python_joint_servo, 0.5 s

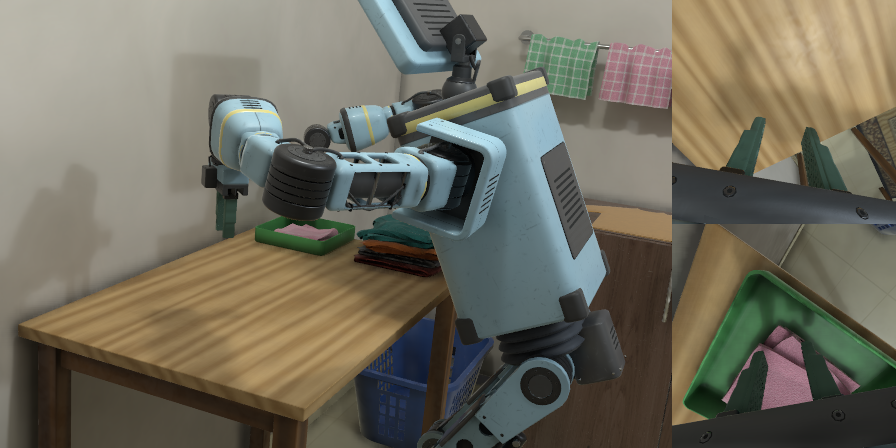R joints 122 48 -115 78 100 -66 73, 592 -358 854, 7 6 -100, -71 -70 -9, 36. L joints 126 73 -88 118 -82 99 -89, 417 367 1012, 0 0 -100, -71 71 0, 39. Torso joints 413. Base. Camera -375 1755 1461, 37 -89 -26, -91 -40 8
right.servo_j([2.125, 0.831, -2.004, 1.357, 1.739, -1.153, 1.270])
right.gripper.move(0.036)
left.servo_j([2.200, 1.280, -1.535, 2.066, -1.433, 1.726, -1.559])
left.gripper.move(0.039)
torso.move(0.413)
base.move(0.000, 0.000, 0.000)

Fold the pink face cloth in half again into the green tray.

right.servo_j([2.084, 0.820, -2.003, 1.351, 1.721, -1.117, 1.281])
